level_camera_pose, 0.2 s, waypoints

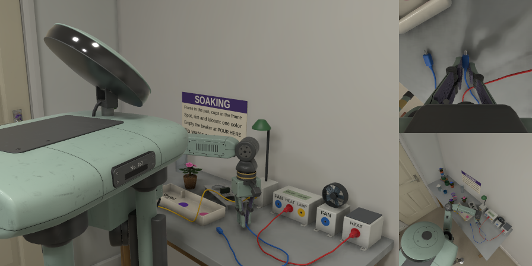R 155 565 1143, 0 100 0, 95 0 33, 13. Base. Camera 603, 0 23 97, 100 0 0
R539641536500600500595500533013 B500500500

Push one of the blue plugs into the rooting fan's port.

R542633534500600500598500520000
